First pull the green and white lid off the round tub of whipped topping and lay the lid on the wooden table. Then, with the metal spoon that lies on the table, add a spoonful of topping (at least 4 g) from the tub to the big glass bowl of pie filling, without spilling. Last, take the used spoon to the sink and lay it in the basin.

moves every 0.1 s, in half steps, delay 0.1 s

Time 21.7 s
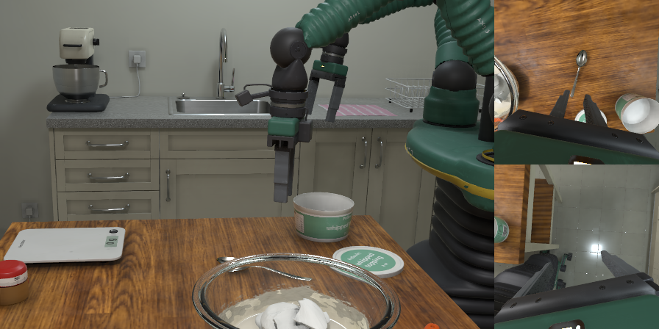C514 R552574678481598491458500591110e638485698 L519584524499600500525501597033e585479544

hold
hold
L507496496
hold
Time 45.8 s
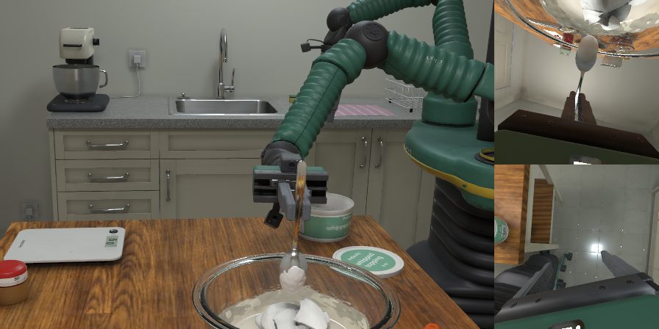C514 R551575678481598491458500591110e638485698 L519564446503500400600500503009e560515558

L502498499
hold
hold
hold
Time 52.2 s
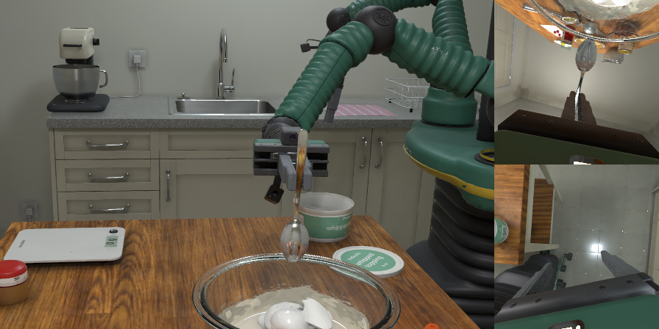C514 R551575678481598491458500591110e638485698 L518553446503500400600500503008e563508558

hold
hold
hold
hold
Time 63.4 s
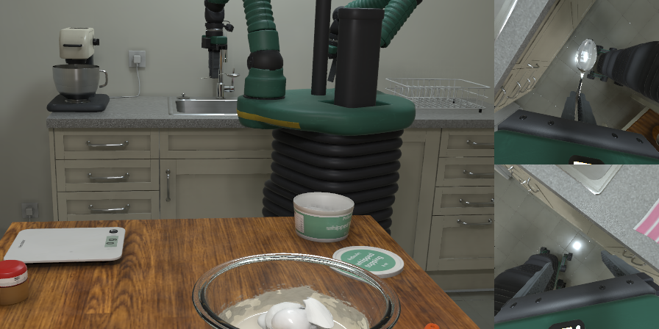C514 R581574880482598511554500584110e645485817 L471567836500600499553500415008e501471770

B566507446
B564507449
B560506451
B557506453
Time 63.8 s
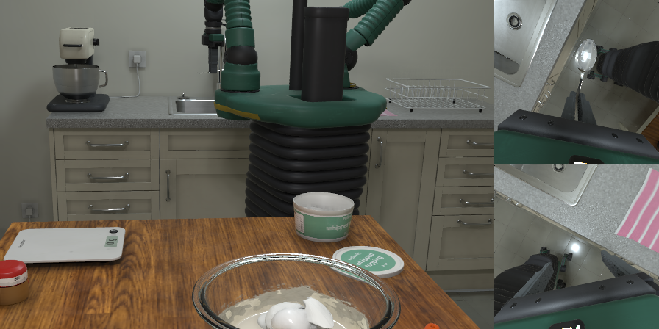C514 R585575899484598514568500574110e637485827 L468567874500600499538499408008e487471804

B553506457
B549505460
B545505463
B541505467
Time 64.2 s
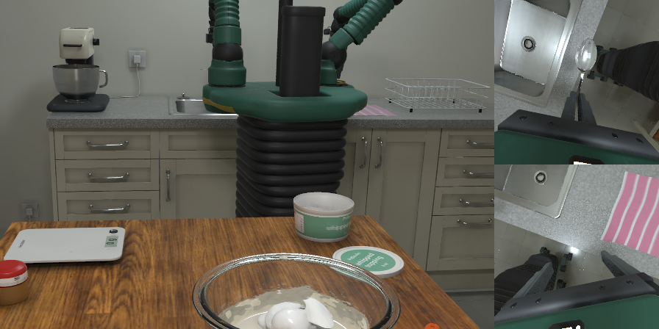C514 R590575914486598516577500564110e632485835 L471567905500600499526499403008e481471832

B536504470
B531504474
B526504479
B521503483
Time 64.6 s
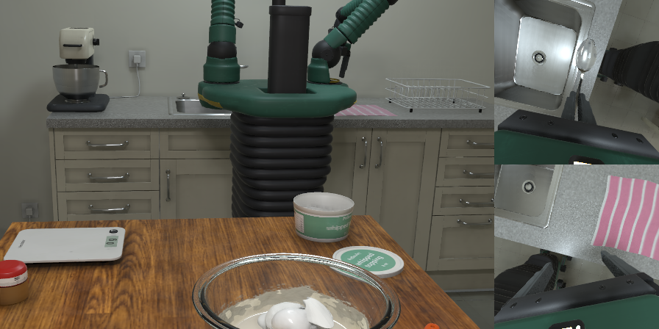C514 R595575924488598517582501557110e629485841 L476567926500600499516499401008e478471853

B516502487
B510501492
B505500496
hold
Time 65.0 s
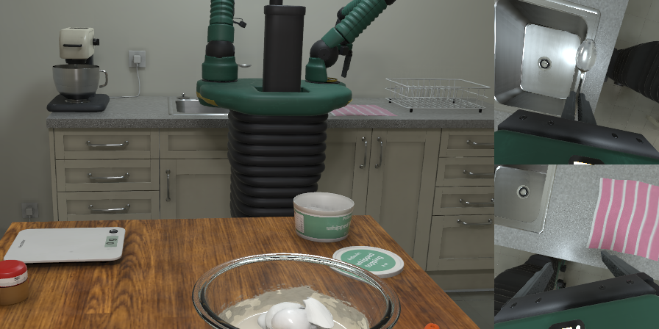C514 R597575928489598517585501553110e628485844 L478567935500600499512499401008e478470862

hold
hold
hold
hold
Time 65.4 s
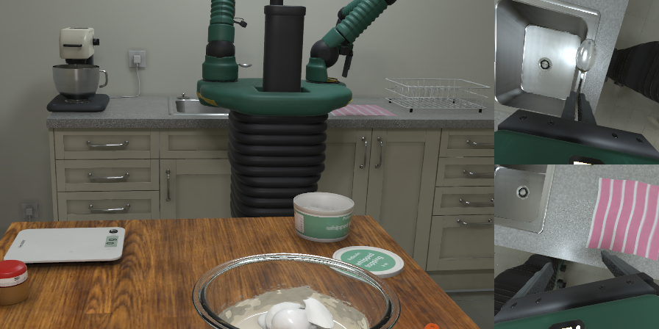C514 R598574928488598518585500553110e628485845 L479567935500600500512500401008e478470862

L493532522
L488566547
L485584561
L485584561
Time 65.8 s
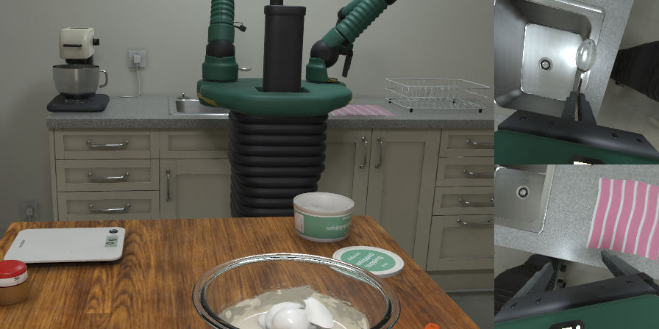C514 R598574928489598518585500553110e628485845 L478574940500600499512499401008e478474869

L486582558
L487580555
L488584549
L489588541
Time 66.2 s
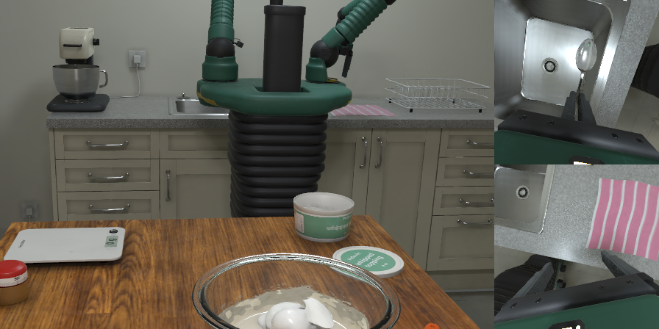C514 R597575928489598518585500553110e628485845 L475592953500600498512498401008e477486885

L491588530
L495584518
L497582507
L497582499
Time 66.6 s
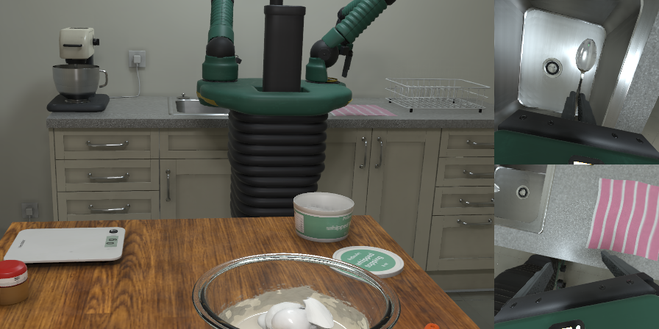C514 R597575928489598518585500553110e628485844 L474611960500600499512499401008e476498896

L498584497
L498584497
L497584499
L497584499
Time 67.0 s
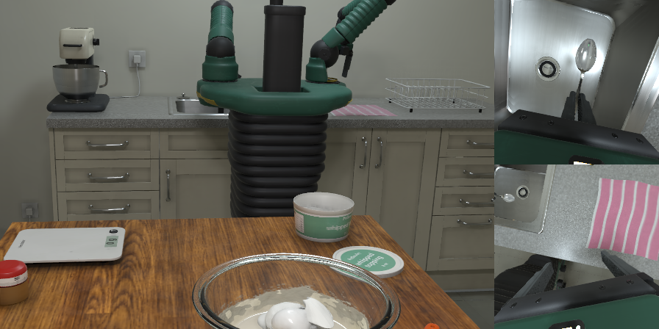C514 R597575928489598518585500553110e628485844 L474629960500600499512499401008e475509902

L499582498
L501582497e503564519
L499582498e507568517
L498578497
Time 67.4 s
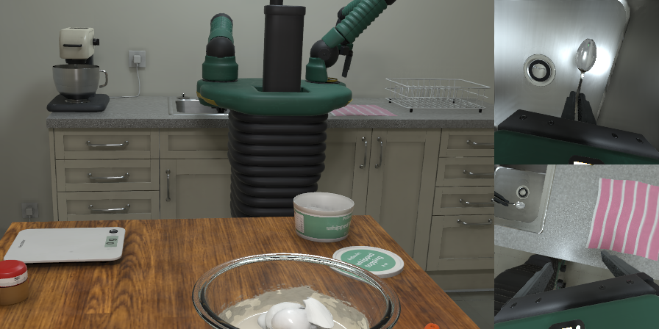C514 R597575928489598518585500553110e628485844 L474648960500600499512499401008e475522907

L499546498
L499514498
L499498498502500499500
hold
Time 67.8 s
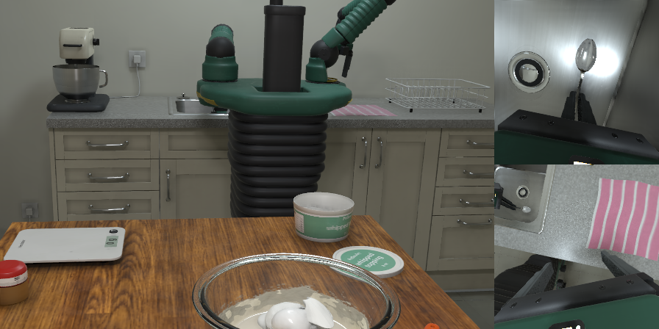C514 R597575928489598517585500553110e628485844 L474659960500600499512500401008e476531909

hold
L499500498
L499506498
L499508498
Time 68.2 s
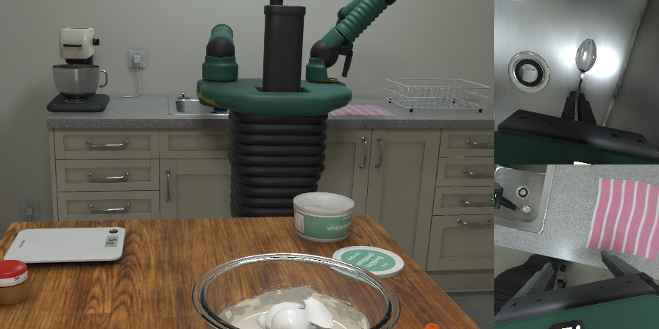C514 R597575928489598517585500553110e628485844 L474659960500600500512500401008e475531909

L499508498
L499508498
L498510497
L498510497
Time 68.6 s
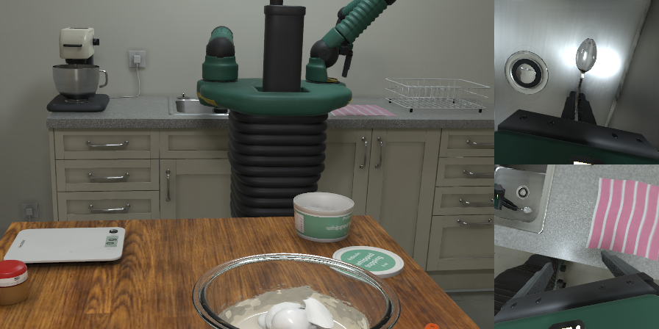C514 R597575928489598518585500553110e628485844 L474661960500600500512500401008e475534909

L499498498
hold
hold
hold
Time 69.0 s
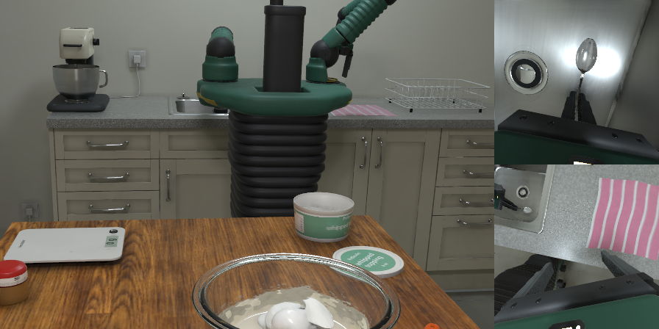C514 R597575928489598518585500553110e628485845 L474661960500600500512500401008e475534909

hold
hold
L498498497500500500524
hold
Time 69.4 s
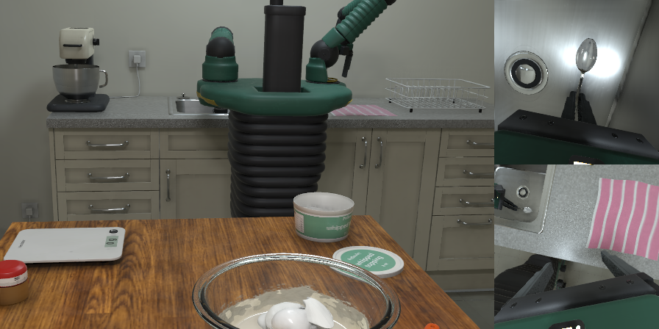C514 R597575928489598518585500553110e628485844 L474661960500600500512500401008e475534909

hold
hold
hold
hold
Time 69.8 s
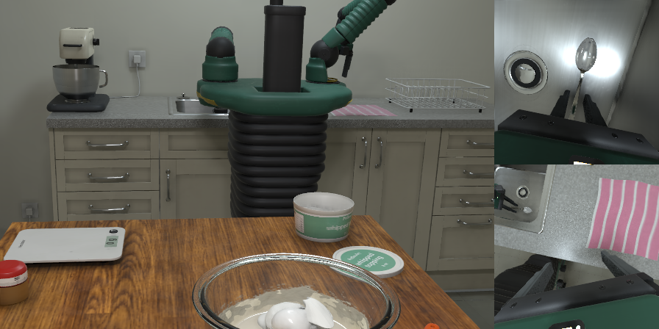C514 R597575928489598518585500553110e628485845 L474662960500600500512500401032e475534909

L499488498
L499466498
L499436498
L499406498
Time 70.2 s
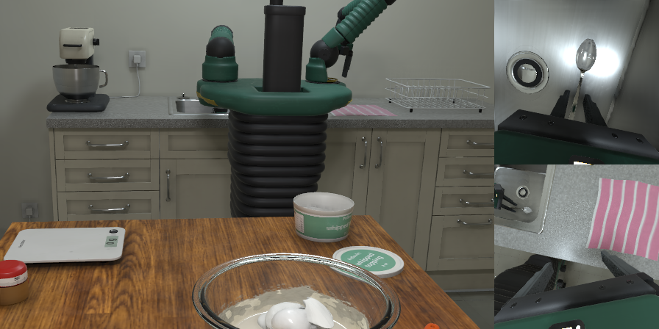C514 R597575928489598517585500553110e628485844 L474659960500600500512500401032e475531909

L499388498
L499382498
L498380497
L498380497
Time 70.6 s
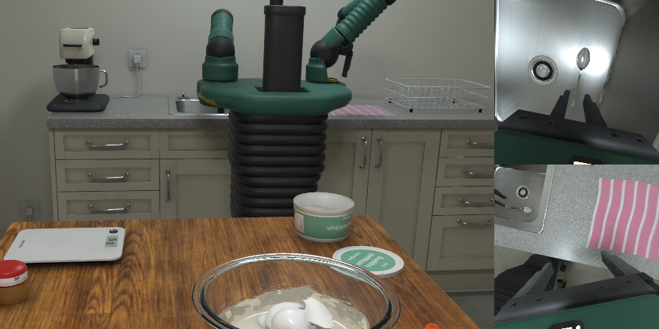C514 R597575928489598517585501553110e628485844 L474637960500600501512501401032e475514904

L499380498
L499382498
L499382498
L499380498
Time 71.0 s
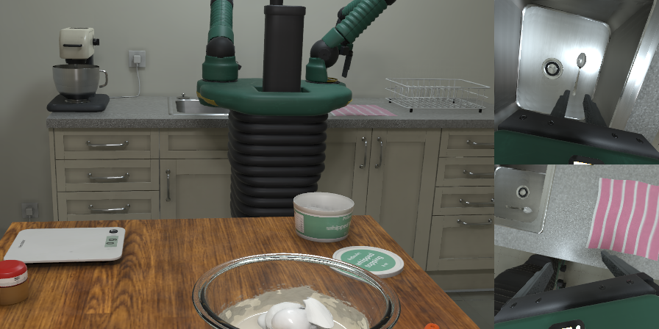C514 R597575928488598517585501553110e628485845 L474613960500600501512501401032e475498896

L499398498e507464471
L499442498
hold
hold
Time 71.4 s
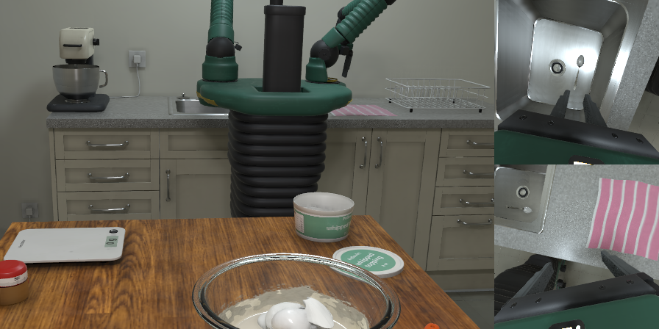C514 R597574928489598518585500553110e628485845 L474593960500600500512500401032e476490890

hold
hold
hold
hold
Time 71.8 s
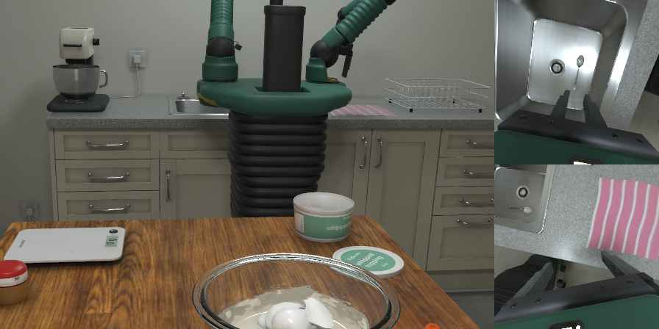C514 R597575928489598517585500553110e628485845 L474593960500600500512500401032e476491890

hold
hold
hold
L498496497
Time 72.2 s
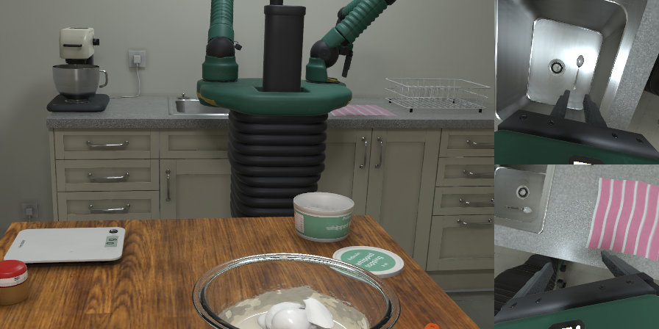C514 R597575928489598517585500553110e628485845 L474593960500600500512500401032e476491890

hold
hold
hold
hold
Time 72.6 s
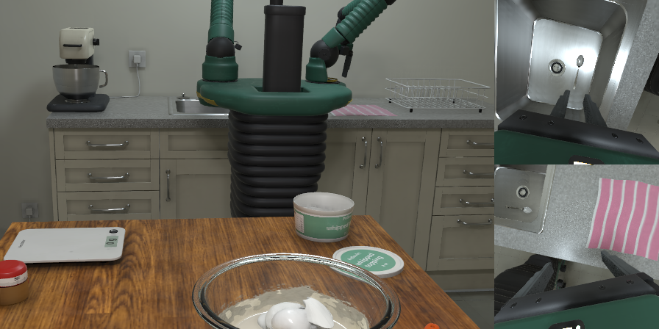C514 R597575928489598518585500553110e628485845 L474593960500600500512500401032e476490890

hold
hold
hold
hold
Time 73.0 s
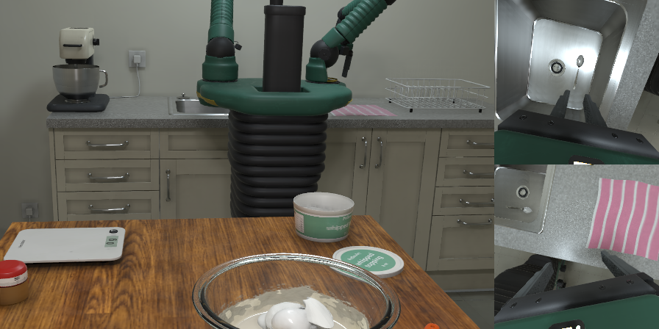C514 R597575928489598517585500553110e628485845 L474593960500600500512500401032e476490890

done
